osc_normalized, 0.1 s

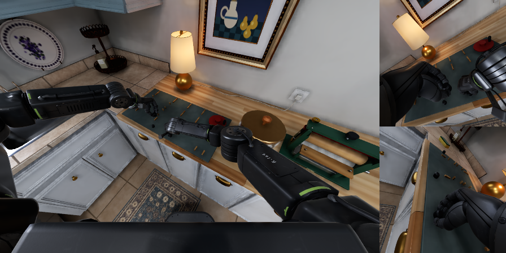R 565 119 23, 0 0 -100, 88 47 0, 19, tips 13 22 104, 20 54 105, 5 54 105, -8 34 56, -17 33 50. L 550 167 218, -5 -16 -99, -94 34 -1, 10, tips 12 -27 105, 20 -51 106, 5 -49 104, -9 -36 47, -18 -35 43. Base. Head 0 52. Camera 116 -12 663, 62 1 -78, 0 -100 -1

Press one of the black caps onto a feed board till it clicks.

[0.000, 0.000, 0.000, 0.000, 0.000, 0.000, 0.72, 0.000, 0.000, 0.000, 0.000, -0.010, 0.000, 0.000, -0.010, 0.000, 0.000, 0.000, 0.000, 0.000, 0.000, 0.000, -0.055, 0.026, -0.042, -0.006, -0.002, 0.084, 1.00, 0.000, 0.000, 0.000, 0.000, 0.000, 0.000, 0.000, 0.000, 0.000, 0.000, 0.000, 0.000, 0.000, 0.000, 0.000, 0.000, 0.000, 0.000, 0.000, 0.000]
